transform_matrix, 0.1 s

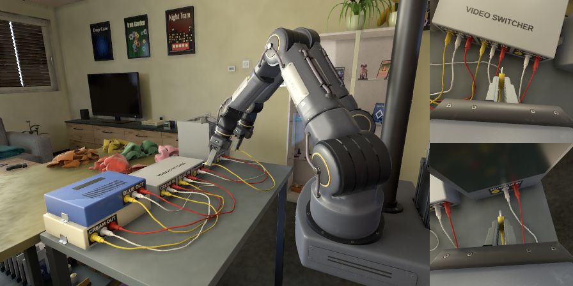R 532 -319 868, 40 -7 -91, -17 -99 1, 11. L 537 -84 869, 40 8 -91, 20 -98 -1, 11. Base. Camera 66 745 1180, 46 -85 -24, -88 -47 -2
right matrix: 0.902 -0.170 0.397 0.532 -0.153 -0.986 -0.074 -0.319 0.404 0.006 -0.915 0.868; gripper: 0.011
left matrix: 0.896 0.195 0.398 0.537 0.176 -0.981 0.084 -0.084 0.407 -0.005 -0.913 0.869; gripper: 0.011
base: 0.000 0.000 0.000

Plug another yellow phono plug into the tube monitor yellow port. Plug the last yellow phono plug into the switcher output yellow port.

right matrix: 0.912 -0.048 0.408 0.555 -0.047 -0.999 -0.014 -0.325 0.408 -0.006 -0.913 0.837; gripper: 0.000
left matrix: 0.913 0.057 0.405 0.555 0.049 -0.998 0.029 -0.111 0.406 -0.007 -0.914 0.837; gripper: 0.000
